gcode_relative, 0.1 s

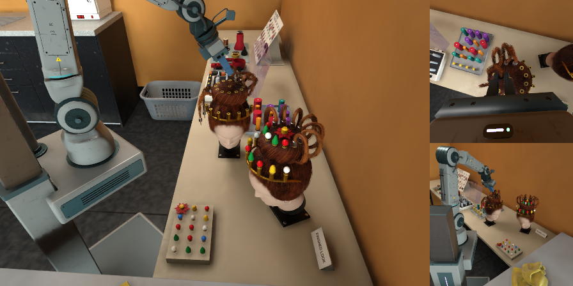R 473 -231 318, 42 -26 -87, -52 -85 0, 11. Base. Camera -176 -779 674, 57 55 -61, 68 -74 -2

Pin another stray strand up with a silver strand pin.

G91 G1 X3.9 Y2.9 Z-1.0 A0.0 B0.0 C0.0 S0.2
